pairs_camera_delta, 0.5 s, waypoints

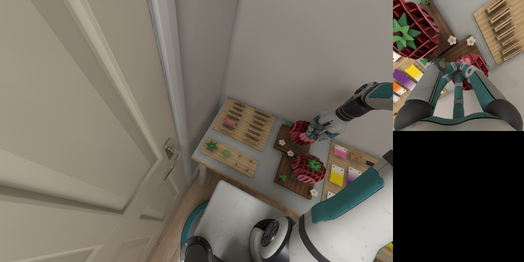R 511 17 738, -17 51 84, 45 -72 53, 9, tips 0 -11 145, 8 -2 150, 7 12 147, -7 11 147, -10 -3 146. Base. Camera 832, 0 -50 -87

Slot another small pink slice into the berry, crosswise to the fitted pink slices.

position x=-1 y=+1 z=+3 rotation rx=+0.0 ry=+0.0 rz=+0.0 grip=-9 thumb thumb_x=+0 thumb_y=+3 thumb_z=-2 index index_x=-5 index_y=+6 index_z=-3 middle middle_x=-2 middle_y=-6 middle_z=-3 ring ring_x=+3 ring_y=-6 ring_z=-3 little little_x=+3 little_y=+4 little_z=-2
